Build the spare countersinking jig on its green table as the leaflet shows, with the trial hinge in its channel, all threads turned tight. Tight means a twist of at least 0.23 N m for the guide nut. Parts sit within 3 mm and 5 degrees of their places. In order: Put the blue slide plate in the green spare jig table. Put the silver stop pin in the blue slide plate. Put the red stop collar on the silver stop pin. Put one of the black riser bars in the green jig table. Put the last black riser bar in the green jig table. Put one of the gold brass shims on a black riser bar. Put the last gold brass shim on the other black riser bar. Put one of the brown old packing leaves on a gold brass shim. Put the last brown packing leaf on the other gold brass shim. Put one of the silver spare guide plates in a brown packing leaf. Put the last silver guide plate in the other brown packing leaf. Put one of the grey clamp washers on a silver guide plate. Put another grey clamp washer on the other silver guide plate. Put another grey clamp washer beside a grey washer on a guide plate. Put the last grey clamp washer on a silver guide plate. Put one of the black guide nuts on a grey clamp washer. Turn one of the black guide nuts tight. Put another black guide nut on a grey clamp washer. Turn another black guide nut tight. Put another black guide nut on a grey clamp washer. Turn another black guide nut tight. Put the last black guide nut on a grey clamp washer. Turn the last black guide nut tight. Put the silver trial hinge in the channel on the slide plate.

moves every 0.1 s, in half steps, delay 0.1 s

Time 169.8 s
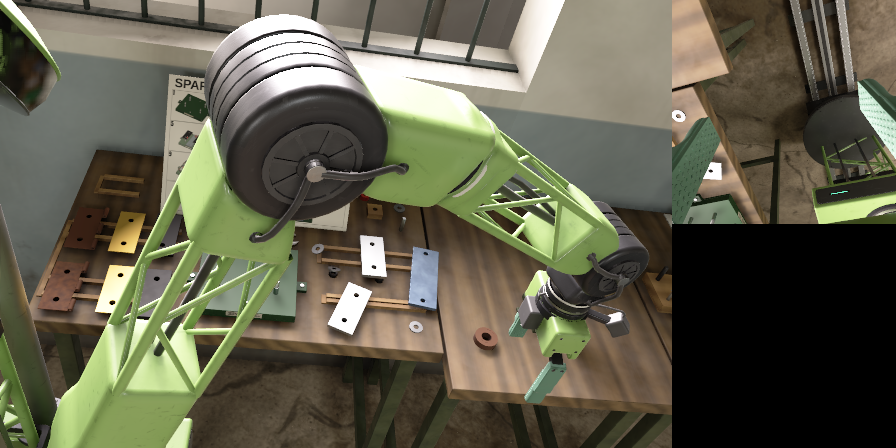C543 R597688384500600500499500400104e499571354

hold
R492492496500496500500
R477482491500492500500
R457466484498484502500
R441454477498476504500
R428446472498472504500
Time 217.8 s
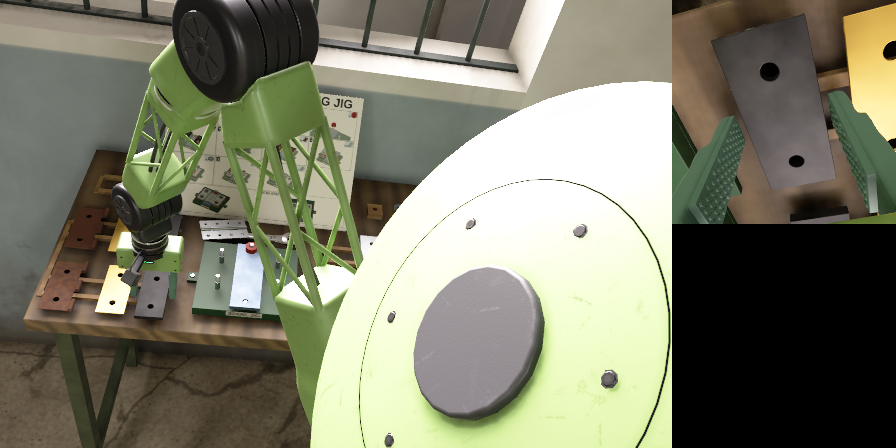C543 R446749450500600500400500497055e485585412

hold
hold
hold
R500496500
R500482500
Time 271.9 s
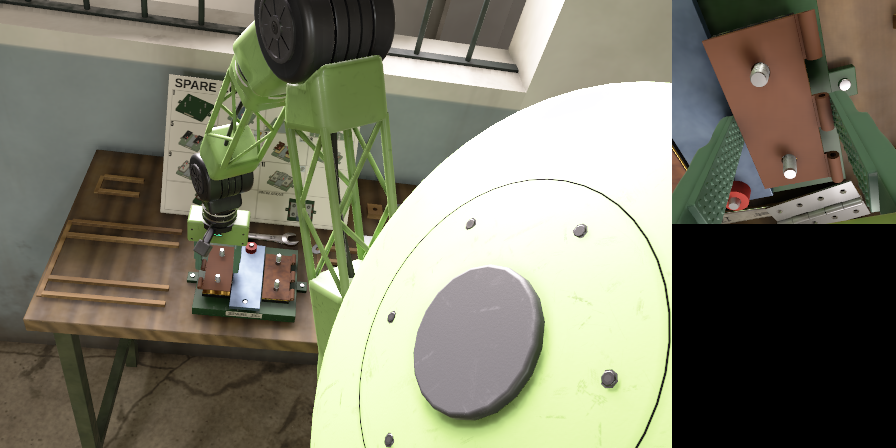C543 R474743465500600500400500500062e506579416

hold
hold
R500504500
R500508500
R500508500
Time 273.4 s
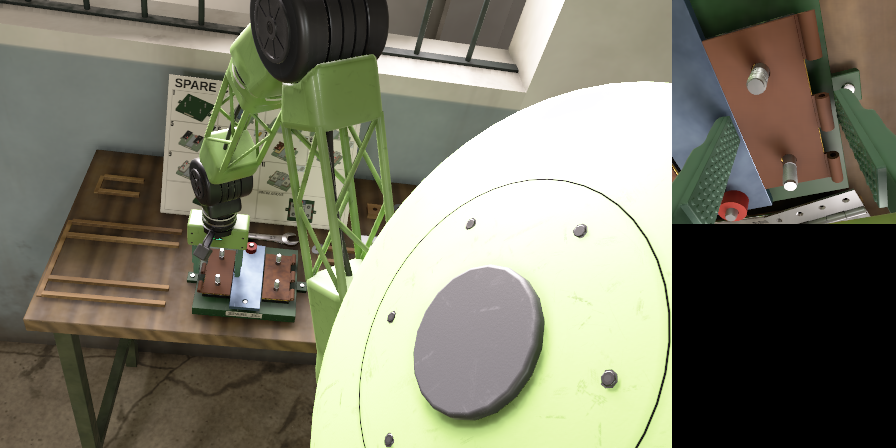C543 R474745465500600500400500500069e504581418

R500468500
R500444500
R502430502500502500500
R513436509500514500500
R523456519500530500500
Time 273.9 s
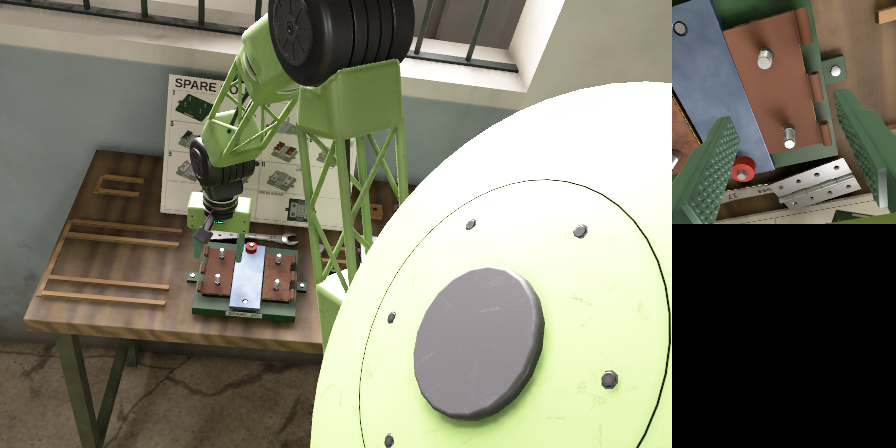C543 R475732465500600500400500501069e510576410

R529470524500548500500
R531476522500560500500
R533486524500566500500
R532494526500568500500
R527500522500568500500
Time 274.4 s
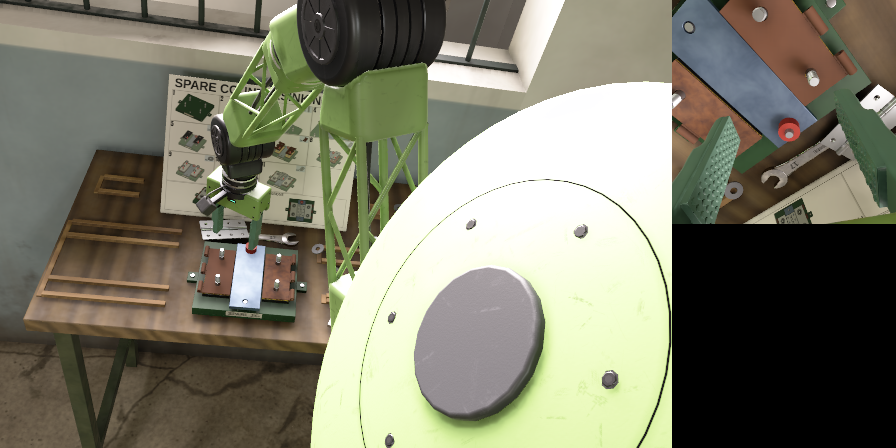C543 R483726472499600500413499549069e517573406

R523500517500566498500
R519500513500554498500
R513500511500538500500
R506500506500520500500
R502500502
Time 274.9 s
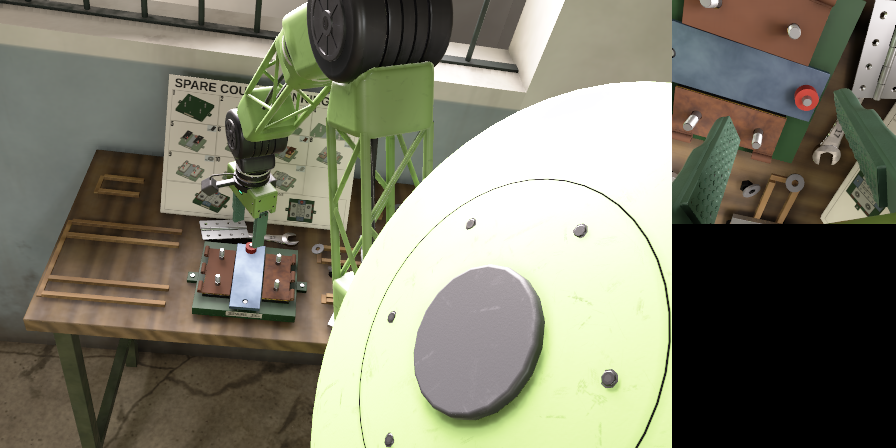C543 R488726476500600500447500585069e520573409

hold
R500500500500500500500
hold
B502502496
B504505490
B507509483
B510513476
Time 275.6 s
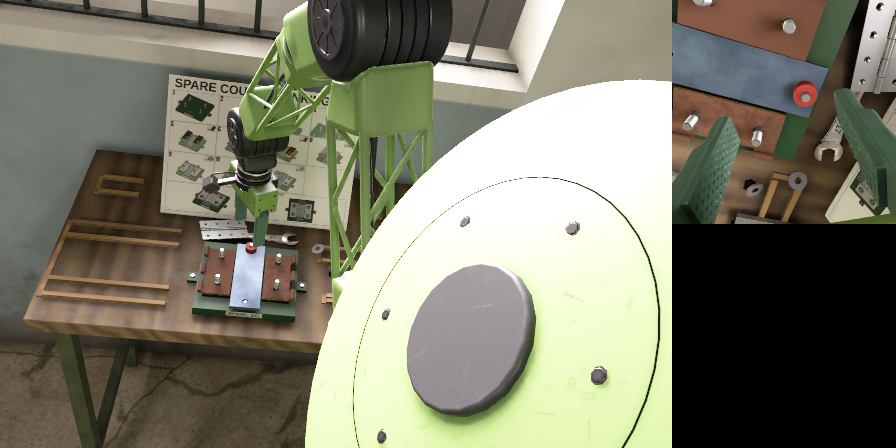C543 R489726477500600500448500585069e519573410

B512517469
B515521463
B518526456
B520531450
B521535445
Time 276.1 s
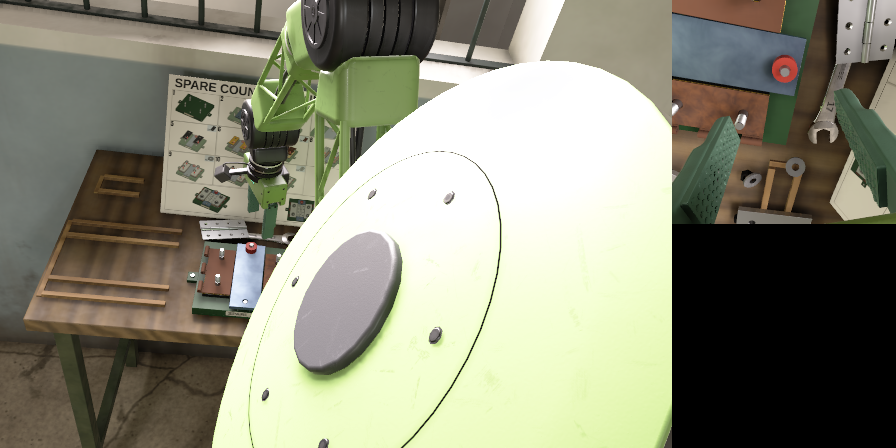C543 R494726484500600500459500591069e516573413

B521540440
B522546435
B522551431
B521555427
B519559424
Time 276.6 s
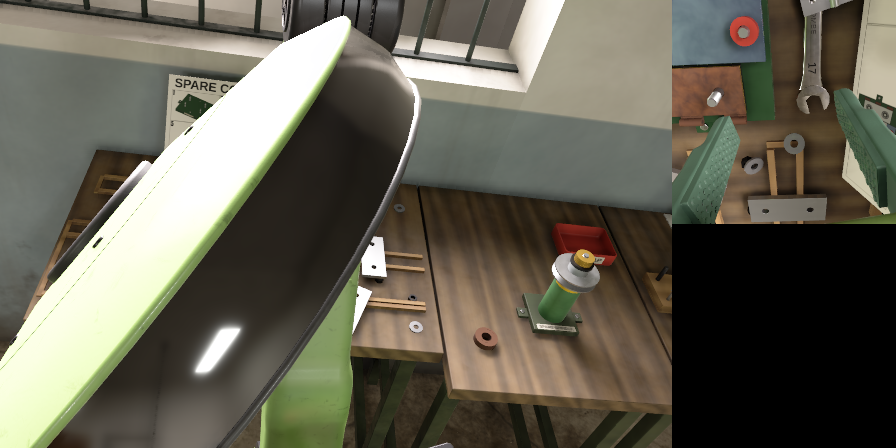C543 R503726491500600500481500598069e509573417

B516564421
B512567419
R500500500 B509569418
B505571417
B500571417
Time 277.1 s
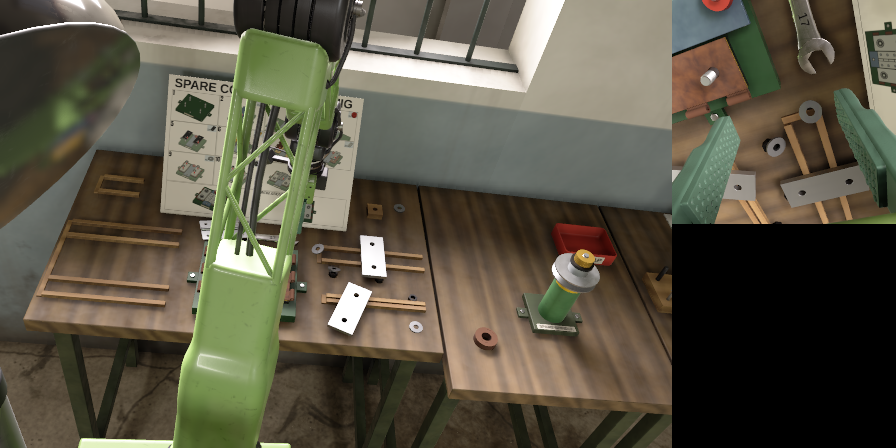C543 R513726489500600500510500600069e497573417

B496570418
B493568419
B489566420
B484562423
B482557426
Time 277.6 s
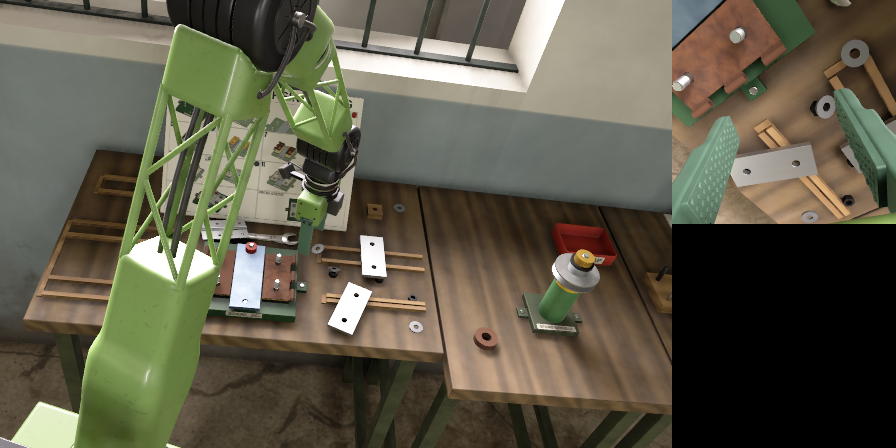C543 R520726473500600500539500592069e483574409

B481552429
B480547433
B479542438
B479537443
B480532449
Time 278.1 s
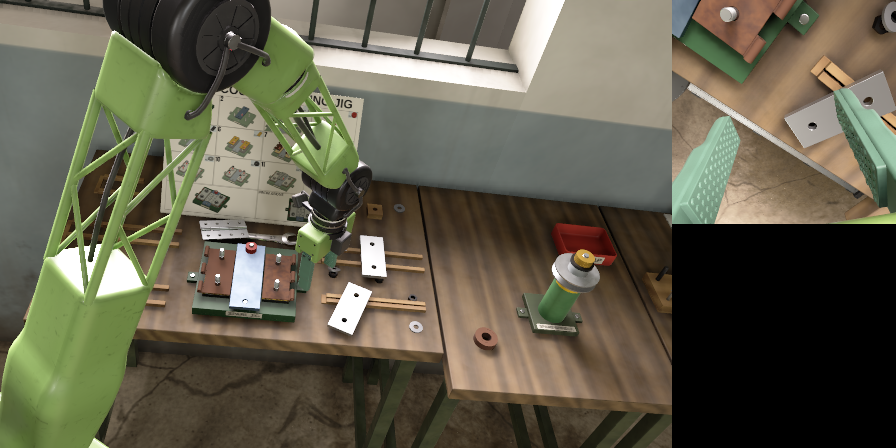C543 R523726449500600500562500579069e471573396

B482527454
B484522460
B486517467
B489513474
B492510481
